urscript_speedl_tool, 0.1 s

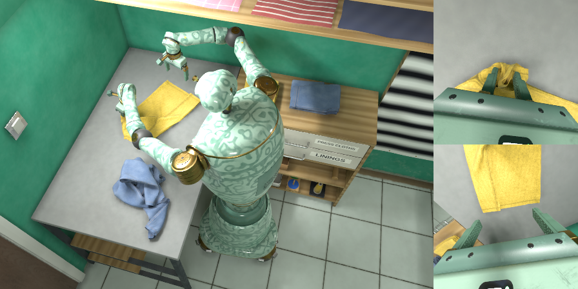R -232 1316 1272, 0 100 0, -81 0 58, 110. L -514 1466 1148, -29 94 17, 48 -1 88, 33. Base. Camera 1501, -2 84 54, 100 2 0

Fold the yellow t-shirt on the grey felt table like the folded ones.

speedl(in_tool([0.000, 0.000, 0.000, 0.00, 0.00, 0.00]), a=5) # right
rq_move(0) # right
speedl(in_tool([0.042, -0.005, -0.038, 0.00, 0.15, -0.01]), a=5) # left
rq_move(171) # left
set_base([0.000, 0.000, 0.00])
